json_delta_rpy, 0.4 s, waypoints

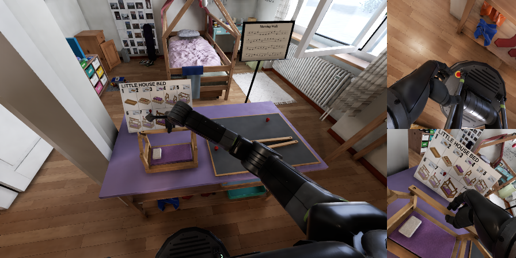R 562 42 934, 5 17 -99, 99 13 7, 16, tips 16 35 124, 21 62 128, 5 70 124, -12 57 121, -28 73 109. L 68 259 510, -6 -76 -65, -42 -57 71, 60, tips 15 -9 124, 21 -84 126, 4 -84 125, -12 -85 122, -28 -87 109. Base. Head -8 46. Camera 74 -10 1437, 68 -10 -73, -14 -99 0

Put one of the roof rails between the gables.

{"right": {"position": {"x": -0.4, "y": 0.3, "z": -6.7}, "grip": 0.01, "thumb": {"thumb_x": 0.8, "thumb_y": 15.8, "thumb_z": -5.5}, "index": {"index_x": -0.7, "index_y": -10.1, "index_z": -2.8}, "middle": {"middle_x": 0.3, "middle_y": 0.6, "middle_z": 0.3}, "ring": {"ring_x": 0.4, "ring_y": -4.4, "ring_z": -1.8}, "little": {"little_x": 0.4, "little_y": -0.3, "little_z": -0.3}}, "left": {"position": {"x": 0.1, "y": 0.0, "z": 0.0}, "thumb": {"thumb_x": 0.0, "thumb_y": 0.2, "thumb_z": 0.0}, "index": {"index_x": 0.0, "index_y": 0.1, "index_z": -0.1}, "middle": {"middle_x": 0.0, "middle_y": 0.1, "middle_z": 0.0}, "ring": {"ring_x": 0.0, "ring_y": 0.1, "ring_z": 0.0}}, "base": {"forward": -0.1, "left": -0.1, "turn_left": 0.0}}
